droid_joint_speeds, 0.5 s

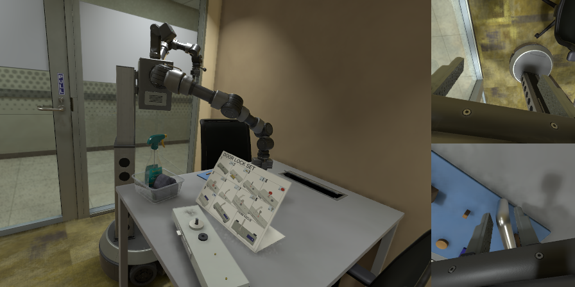R joints 75 26 -124 36 -53 23 -144, 617 -439 809, 0 1 -100, 97 -25 0, 33. L joints -15 138 18 106 -70 43 129, 426 468 1283, 0 0 -100, 0 -100 0, 110. Torso joints 831. Base. Camera -73 -1461 1313, 35 90 -26, 94 -33 10

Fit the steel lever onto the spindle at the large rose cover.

[-0.05, -0.04, -0.04, -0.10, 0.04, 0.05, 0.00, 0.70, 0.00, 0.00, 0.00, 0.00, 0.00, 0.00, 0.00, 0.00, 0.000, 0.000, 0.000, 0.000]
